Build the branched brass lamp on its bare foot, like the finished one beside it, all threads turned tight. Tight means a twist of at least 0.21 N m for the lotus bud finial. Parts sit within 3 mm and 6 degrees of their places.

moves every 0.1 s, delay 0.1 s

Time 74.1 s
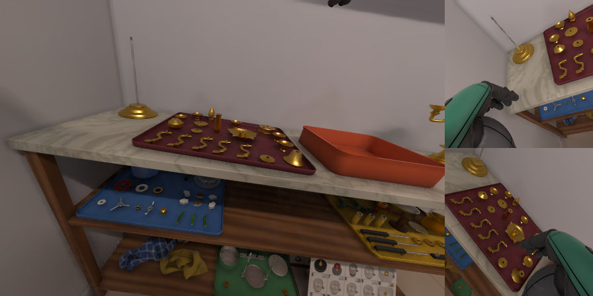C525 R534474297500600500473500596096t515488623i521606624m504606625r487607622l472604602e597482248 L442479285500600499527499404096t515512623i521394624m504394625r487393622l472396602e404492223 E483499

hold
R500498499 L500498499
R500495498e501494495 L500494498e500495499
R501490497e502488491 L501490498e500491498
R501485496501500500500e502483490 L501486497501500500500e500487497
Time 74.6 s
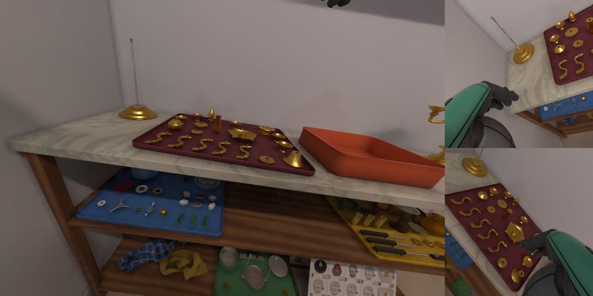C525 R533474298500600500473500596096t515488623i521606624m504606625r487607622l472604602e597483248 L442479285500600499527499404096t515512623i521394624m504394625r487393622l472396602e404493223 E483499

R501483497e503480490 L501483497e500485497
R501481499e503475488 L500480498e501481497
R500478499e502471488 L501477499e502478497
R500475499e501470488 L501475499e503477498
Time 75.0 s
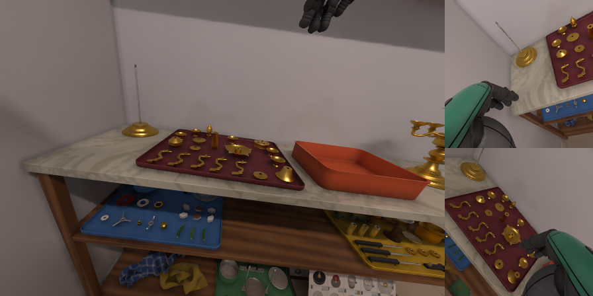C521 R532477303500600501472499596096t515488623i521606624m504606625r487607622l472604602e596485250 L440483290500600500528500404096t515512623i521394624m504394625r487393622l472396602e404497227 E483499

R500472499501500501500e499469488 L500472499501500500500e505476499
R501476499e501472490 L500476500e504478498
R501479500e502474492 L500479500e502480497
R500480501e501473492 L500480500e502479497
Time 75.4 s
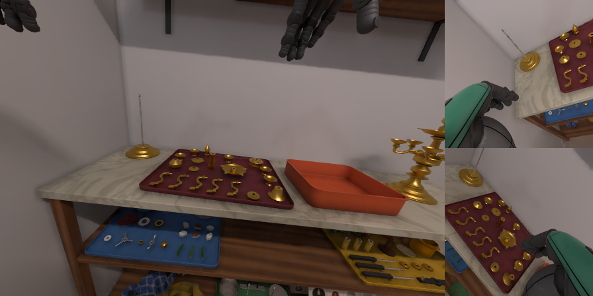C518 R529480310499600501471499596096t515488623i521606624m504606625r487607622l472604602e594487254 L438486296500600501529501404096t515512623i521394624m504394625r487393622l472396602e403502233 E483499

R500479500e501473492 L500480500e502479496
R500479499e501473492 L500479500e503479496
R500479500e500473492 L500478500e504478497
R500480500e500474493 L500479500e503479497
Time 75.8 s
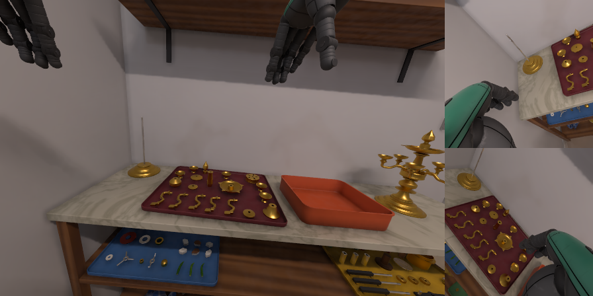C514 R527485317499600501471499596096t515488623i521606624m504606625r487607622l472604602e592489258 L436490303500600501529501404096t515512623i521394624m504394625r487393622l472396602e403506238 E483499

R500479500e500475494 L500479500e503479497
R500479500e500475494 L500480500e503479496
R500480500e500475494 L500480500e503479496
R500481500e500476494 L499481500e503480497
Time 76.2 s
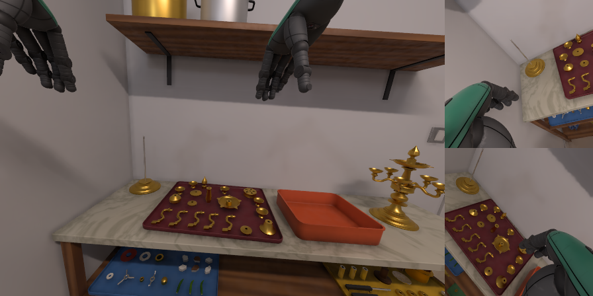C511 R524488323499600501470499595096t515488623i521606624m504606625r487607622l472604602e590490261 L433494309500600501529501404096t515512623i521394624m504394625r487393622l472396602e402509243 E483499

R500481500e499476494 L500481500e503481497
R500481501e499477495 L500481501e504481498
R500481501e499477496 L500481501e504481498
R500481500e499477496 L500480500e504480498
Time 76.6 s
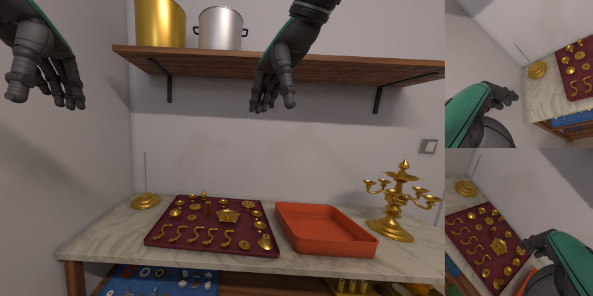C508 R523491329499600501470499595096t515488623i521606624m504606625r487607622l472604602e588491265 L431496315500600501530501405096t515512623i521394624m504394625r487393622l472396602e402511247 E483499

R500480500e499477496 L500480500e504480498
R500480500500500500500e499477496 L500481500e503481498
R500479500e498476496 L500480500500500500500e504480498
R500480501e498477496 L499480501e504480498
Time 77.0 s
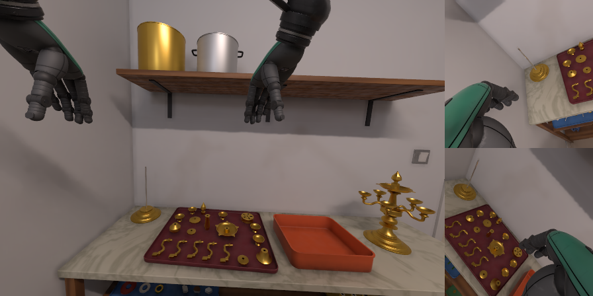C506 R521493334499600501470499595096t515488623i521606624m504606625r487607622l472604602e586490267 L430498319500600501530501405096t515512623i521394624m504394625r487393622l472396602e402512250 E483499

R500481501e499478496 L500481501e504481498
R500481501e498478497 L500481501e504481499
R500481500e499478497 L500481500e504481499
R500481500500500500500e499478498 L500481500e504481499
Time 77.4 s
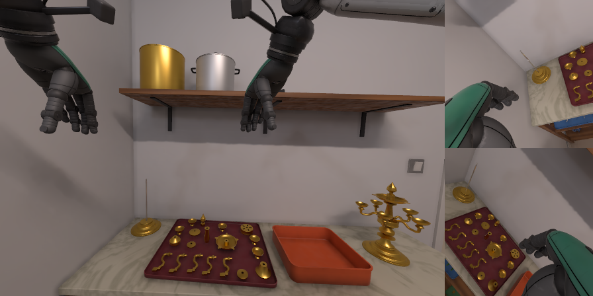C504 R519494339499600501470499595096t515488623i521606624m504606625r487607622l472604602e584492271 L428500324500600500530500405096t515512623i521394624m504394625r487393622l472396602e402515254 E483499

R500481500e498478498 L500480500e504481499
R500480501e498478498 L499480501500500500500e504481500
R500480501e498478498 L499481501e504481500
R500480501e498478498 L500481501499500500500e504481500
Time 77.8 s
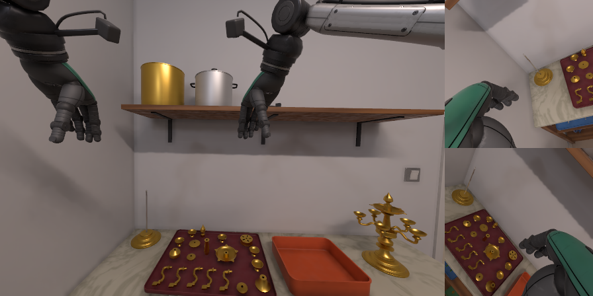C502 R518496343499600501470499595096t515488623i521606624m504606625r487607622l472604602e582492274 L427502328500600500530500405096t515512623i521394624m504394625r487393622l472396602e403517257 E483499

R500481500e499479499 L500481500e504482501
R500481500500500500500e499479499 L500481500e503483501
R499480501e498478499 L500480501e503482501
R499481501e498478499 L500481501e503483501
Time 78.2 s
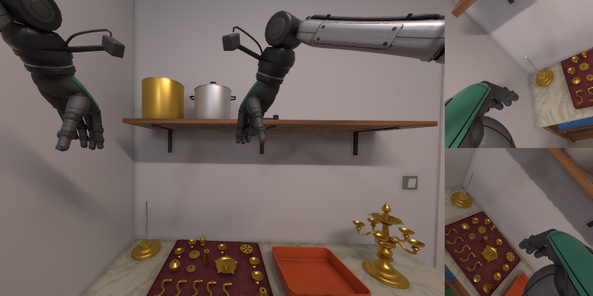C501 R517497347499600500470499595096t515488623i521606624m504606625r487607622l472604602e581493276 L426503331500600500530500405096t515512623i521394624m504394625r487393622l472396602e403519260 E483499

R500484501e500479499 L500483501e502485502
R500487500499500500500e503481499 L500487501e499488502
R500491500e502486500 L500490500e500492502
R500495501e501493501 L499495500e501497503
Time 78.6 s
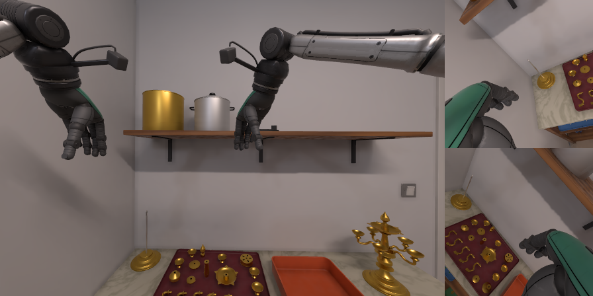C500 R516500349499600500469500595096t515488623i521606624m504606625r487607622l472604602e580493278 L425506334500600500530500405096t515512623i521394624m504394625r487393622l472396602e404522264 E483499

Le502502503
hold
hold
hold
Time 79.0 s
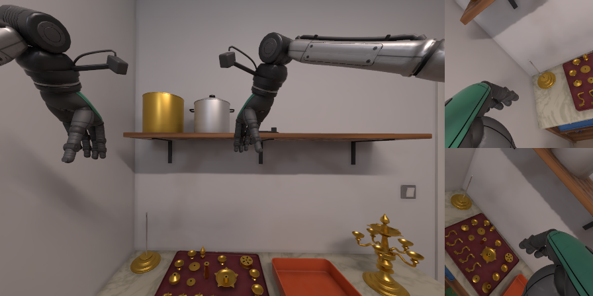C500 R516500350499600499470500595096t515488623i521606624m504606625r487607622l472604602e580493278 L425506334500600499530499405096t515512623i521394624m504394625r487393622l472396602e404522265 E483499

hold
E499503
E494521
E484552
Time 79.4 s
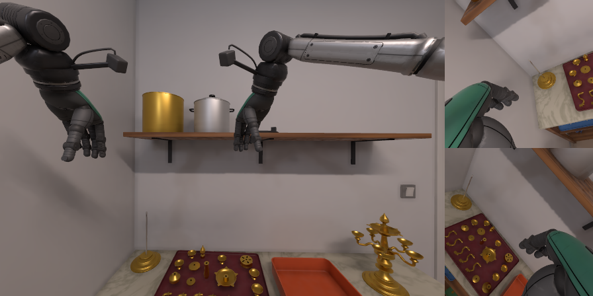C500 R516500350499600500469500595096t515488623i521606624m504606625r487607622l472604602e580493278 L425506334500600500530500405096t515512623i521394624m504394625r487393622l472396602e404522264 E483499

E475585
E468606
E468608
E473589
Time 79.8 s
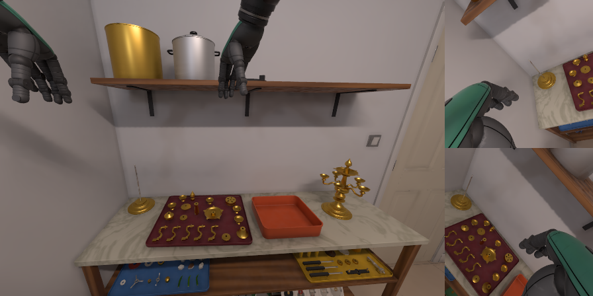C520 R503493349499600499460500592096t515488623i521606624m504606625r487607622l472604602e575485285 L414499324500600500540500408096t515512623i521394624m504394625r487393622l472396602e401515253 E477519

E483555
hold
hold
hold
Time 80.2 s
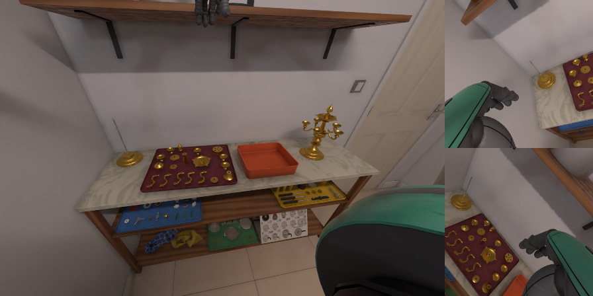C534 R494487349499600499453500588096t515488623i521606624m504606625r487607622l472604602e570480291 L407493318500600500547500412096t515512623i521394624m504394625r487393622l472396602e399509246 E473533

hold
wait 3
L500501502
L499506506500500499500
L497512510501501498500
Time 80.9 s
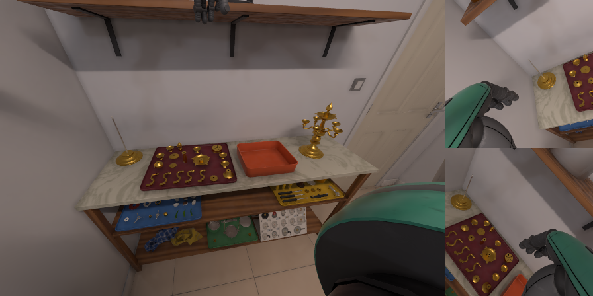C534 R494487349499600499453500588096t515488623i521606624m504606625r487607622l472604602e570480291 L407494318500600500547500412096t515512623i521394624m504394625r487393622l472396602e399509246 E472533

L495519515502501497500
L493525520502501496500e495521507
L492531523502502496500e495527509
L492538526503502495500e493531507
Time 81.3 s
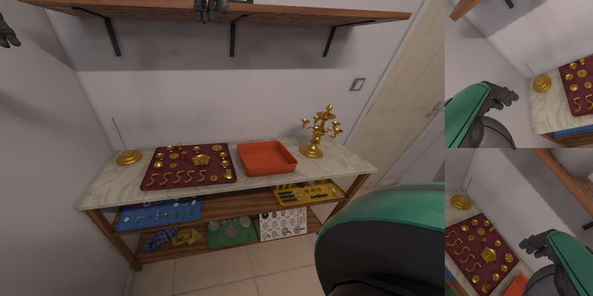C534 R494487349499600499453500588096t515488623i521606624m504606625r487607622l472604602e570480291 L405503326505600502545499411096t515512623i521394624m504394625r487393622l472396602e397515248 E472533

L492544528504501494500e492535504
Re500500499 L491549528505501494500e493540504
L491555527505500493500e494544502
L491559525505500492500e496548500
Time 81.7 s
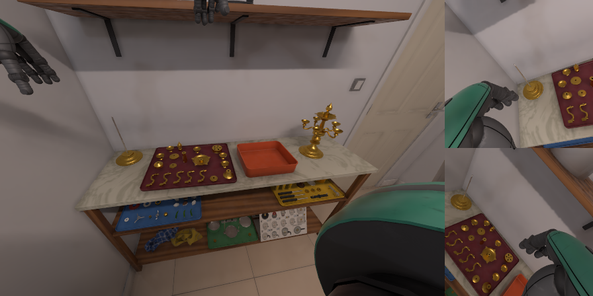C534 R494488349499600499453500588096t515488623i521606624m504606625r487607622l472604602e570480291 L402523338513599508543501410096t515512623i521394624m504394625r487393622l472396602e395530250 E472533

L490562523505499492500e497548496
L490566520506498492500e498550492
L491567515506497493500e500551488
L491569510506497493500e502551484
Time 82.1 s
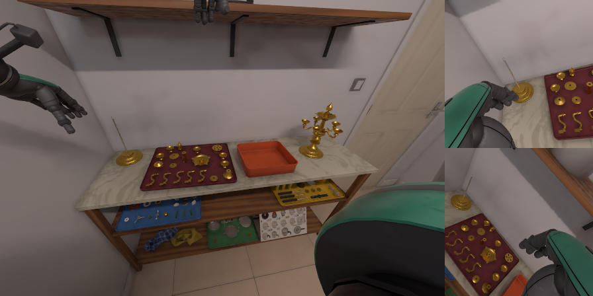C534 R494487349499600499453500588096t515488623i521606624m504606625r487607622l472604602e570480290 L398550347525596515545503411096t515512623i521394624m504394625r487393622l472396602e393550249 E472533

L491568505506496493500e504549480
L491567500506496494500e506547477
L492565495505495495500e508544474
L492563491505495495500e509540472
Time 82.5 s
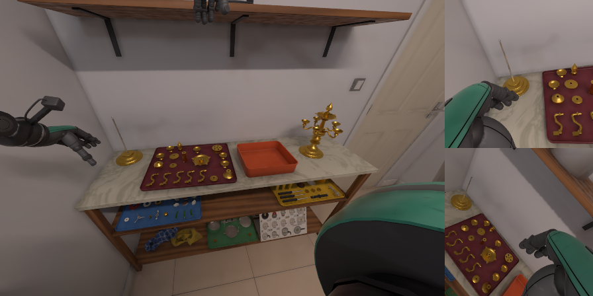C534 R494487349499600499453500588096t515488623i521606624m504606625r487607622l472604602e570480291 L395579349532591525550506414096t515512623i521394624m504394625r487393622l472396602e395571241 E472533

L493559488504495496500e510536471
L494555484504494497500e511532471
L495549482503495498500e511527471
L495543482503496499500e511522472
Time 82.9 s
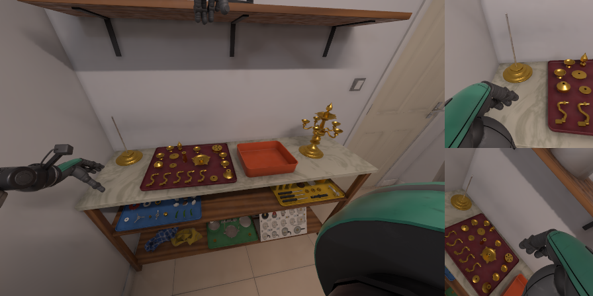C534 R494487349499600499453500588096t515488623i521606624m504606625r487607622l472604602e570480291 L392603344535588533558508419096t515512623i521394624m504394625r487393622l472396602e399587228 E472533

L496538482503496499500e510518475
L497532483502496499500e509515477
L497526485501497499500e507511481
L498520487501498500500e506508485
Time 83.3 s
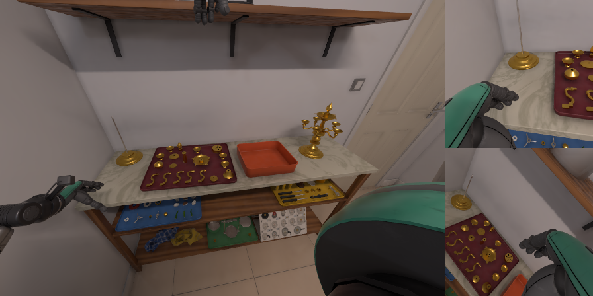C534 R494488349499600499453500588096t515488623i521606624m504606625r487607622l472604602e570480291 L390619336534586538562510422096t515512623i521394624m504394625r487393622l472396602e404595217 E472533

L499514490501498500500
L499509494
hold
hold
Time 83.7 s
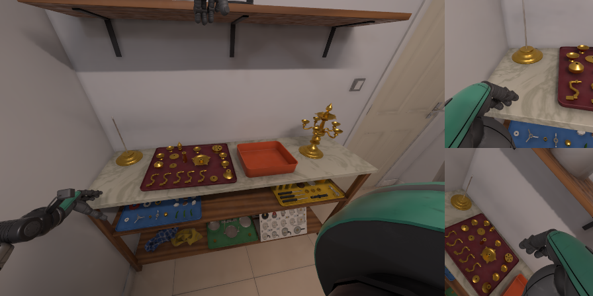C534 R494488349499600499453500588096t515488623i521606624m504606625r487607622l472604602e570480291 L390624333533585540564511424096t515512623i521394624m504394625r487393622l472396602e406598212 E472533

L500500500
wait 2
L501501499
L505505496499501501500
L511511492498502502500e508507493
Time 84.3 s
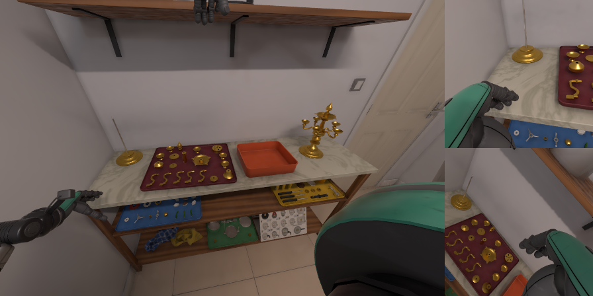C534 R494488349499600499453500588096t515488623i521606624m504606625r487607622l472604602e570480291 L390625333533585540564511424096t515512623i521394624m504394625r487393622l472396602e406598212 E472533

L516518486497503503500e514512489
L522524480497505504500e518514483
L526528474496506505500e522515478
L528530468495506506500e527515473
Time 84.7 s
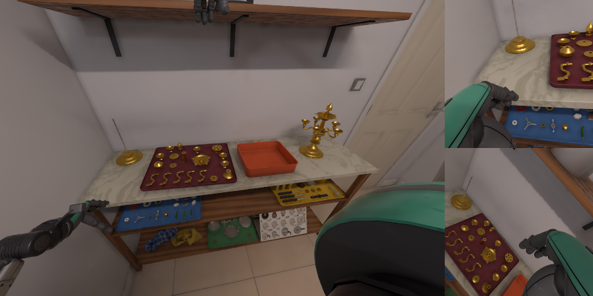C534 R494488349499600499453500588096t515488623i521606624m504606625r487607622l472604602e570480291 L398633325531589534559511420096t515512623i521394624m504394625r487393622l472396602e411602207 E472533

L529531462495506507500e531515469
L529531457494505508500e534512465
L528529452493505508500e536508462
L525525449492505508500e538503460
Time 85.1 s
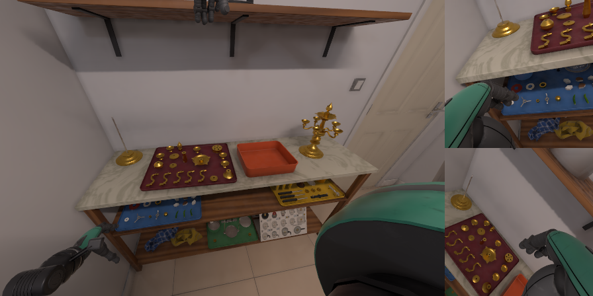C534 R494487349499600499453500588096t515488623i521606624m504606625r487607622l472604602e570480291 L410647308524594525551510415096t515512623i521394624m504394625r487393622l472396602e424608194 E472533

L521522446491504508500e539499460
L516518445491503509500e538494461
L513514446491503509500e536490463
L509509448490502509500e533487466
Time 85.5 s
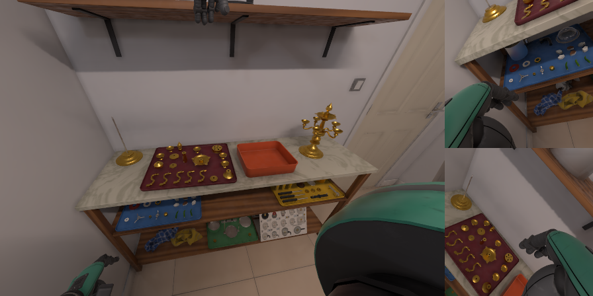C534 R494488349499600499453500588096t515488623i521606624m504606625r487607622l472604602e570480291 L418655285512598512545505411096t515512623i521394624m504394625r487393622l472396602e440608177 E472533

L506506452490502508500e529486471
L504504459491502507500e524486476
L503502466493501506500e519487481
L501500475494501504500e514489486
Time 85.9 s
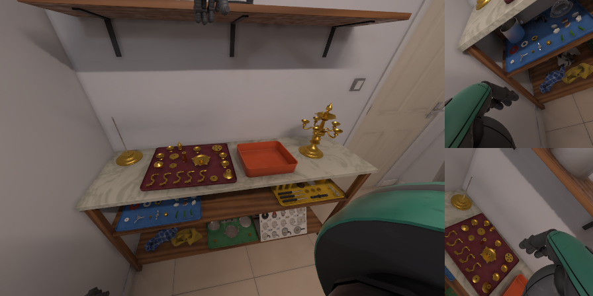C534 R494488349499600499453500588096t515488623i521606624m504606625r487607622l472604602e570480291 L420658265501600499543499410096t515512623i521394624m504394625r487393622l472396602e453602164 E472533

L500499484496501502500e509493492
L500499493498500501500e504497497
hold
hold
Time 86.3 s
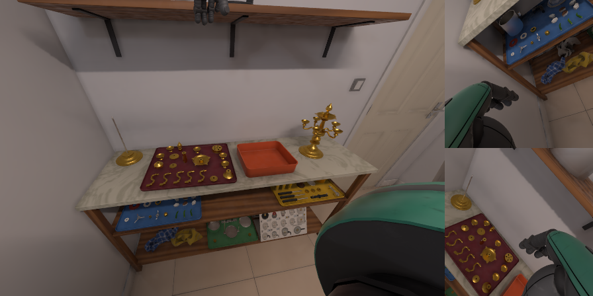C534 R494488349499600499453500588096t515488623i521606624m504606625r487607622l472604602e570480291 L420657259498600495542496410096t515512623i521394624m504394625r487393622l472396602e458599160 E472533

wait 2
Rm500498500
Ri498500500m500481499r500489501l500498501
Ri496500500m500456485r500458494l502476507
Ri495500500m502446462r502437467l506446496
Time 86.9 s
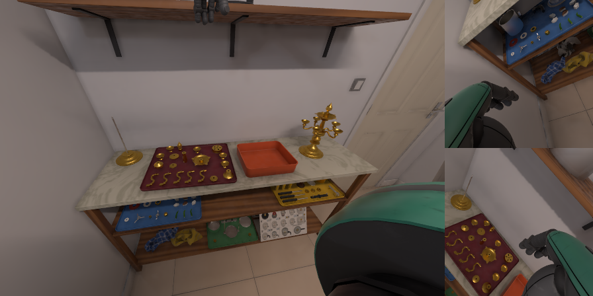C534 R494488349499600499453500588096t515488623i521606624m504600625r487604622l472604603e570480291 L420657259498600495542496410096t515512623i521394624m504394625r487393622l472396602e458599160 E472533

Rm502461457r503451448l507440468
Ri498500500m502484471l504464455
Rl501491466
Rm500499494l500501487
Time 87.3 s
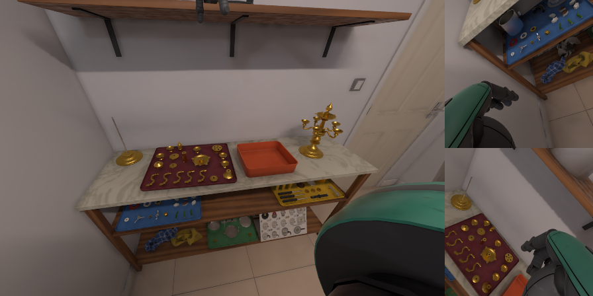C534 R494488349499600499453500588071t515488623i516604624m506544581r490539574l479538576e570480291 L420657259498600495542496410096t515512623i521394624m504394625r487393622l472396602e458599160 E472533

Ri500499500m500500495r500501495l501501494 Lm500501500r500501500
R504508500500501500500t500506502i500494502e508505504 Lt500494501i500506501m500506500r500506500l500504502
R511521501500503500500t500511501i500489501e519510505 Lt500489501i500511501m500512500r500512500l500509504
R518533503500504501500t500511501i500485501 Lt500488501i500512501m500512500r500512500
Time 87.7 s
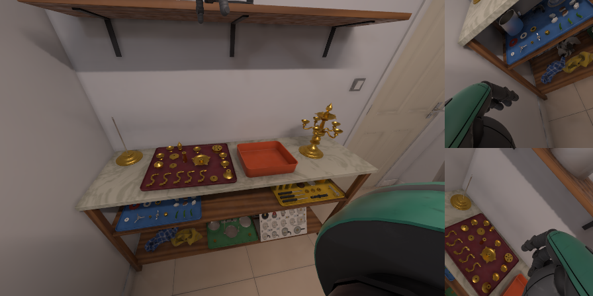C534 R494489349499600500453500588069t515489623i515603624m506543574r490540567l479539560e571481291 L420657259498600495542496410096t515510624i521396625m504396625r488396622l472397603e458599160 E472533

R523541504500505501500t500511500i500489500 Lt500487500i500512500m500512500r500512500l500504502
R525547503500506501500t500511500i500490500 Lt500488500i500511500m500512500r500512500l501506503
R524548503500507501500t500511500i500489500 Lt500488500i500510500m500512500r500512500l501511503
R524547503500507501500t500511500i500491500 Lt500488500i500511500m500512500r500512500l500515502
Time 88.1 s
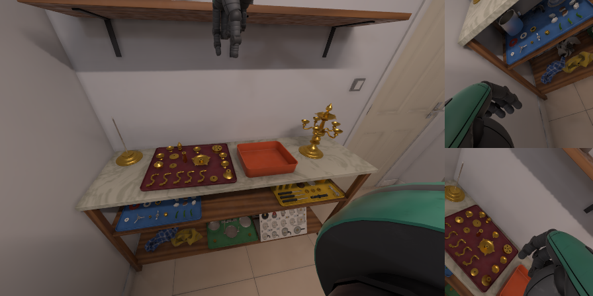C534 R503506351498600500460499592046t515504625i515587626m506544574r490540566l479539560e584488292 L420658259498600495542496410066t515494624i521413626m504412625r488412622l472405607e457599160 E472533

R524547503499506501500t500508500 Lt499500500i500500499m500500499r500505500l500509500
R524548503499506501500t500503500 Lt500490499i500505499m500502499r500505500l500507500
R524548504500506501500t500502500 Lt500499500i500503500m500503500l500502500
R525547504500507501500i500495499 Lt500497500i500505501r500503500l500503500
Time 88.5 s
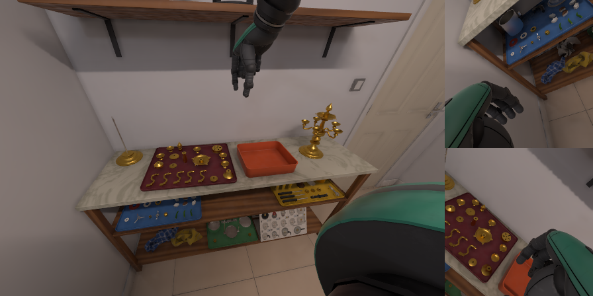C534 R513526353496600500469499595031t515515625i515578626m506544574r490540566l479539560e597500292 L420658259498600495542496410050t515485624i521420625m504420625r488423622l473420609e458599160 E472533

R525547503500507501500t500509499i500489499m500500498r500501498l500500498 Lt500499500i500503500m500504500l500502500
R524547503500506501500t500501500i500501500m501500500r500501500l499500500e521554506 Lt501489498i500505499
R523547503500506501500m500500501l500500501e518565507 Lt502476495i500512498m500505499
R521548505499507501500r500500501 Lt500498500i500502500m500501500
